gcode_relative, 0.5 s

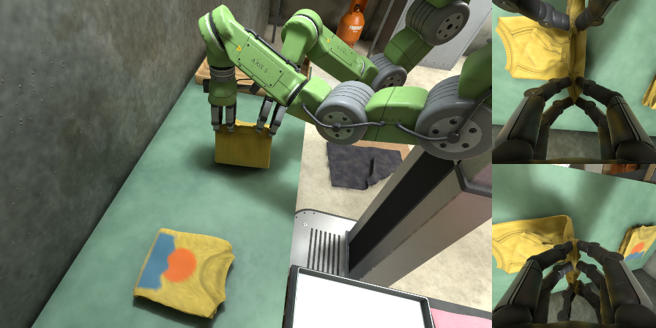R 399 31 949, 16 34 -93, -14 94 32, 1, tips 18 -6 147, 18 11 148, -18 10 148, -18 -8 147. L 509 52 947, -6 2 -100, -15 99 3, 2, tips 19 9 148, 18 -10 147, -18 -8 148, -18 9 147. Base. Camera 343 601 1455, 11 -64 -76, -97 -25 7

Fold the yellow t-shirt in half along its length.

T1 G91 G1 X9.0 Y-57.4 Z-13.7 A-1.9 B-0.5 C-0.2 S0.0
T2 G91 G1 X9.0 Y-58.5 Z-11.8 A-0.2 B0.0 C0.0 S0.0
